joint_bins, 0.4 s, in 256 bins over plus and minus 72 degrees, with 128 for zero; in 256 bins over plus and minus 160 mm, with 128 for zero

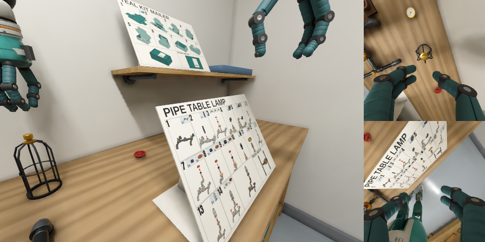R joints 110 65 -78 87 -69 100 -39, 477 -219 374, 0 0 -100, -5 -100 0, 66, tips 0 -42 146, 12 41 147, -12 41 147. L joints 96 62 -83 59 103 -91 -149, 574 363 261, 0 -1 -100, 97 24 0, 32, tips 0 25 145, 12 -24 147, -12 -24 147. Torso joints 487. Base. Head -4 16. Camera 201 -6 312, 96 -7 -28, -7 -100 0

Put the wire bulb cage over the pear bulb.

128 128 128 128 128 128 128 134 128 128 128 128 128 128 128 128 128 121 128 128 129 125 135 122 64 128 128 128 128 128 128 128 128 128 128 128 128 128 128 128
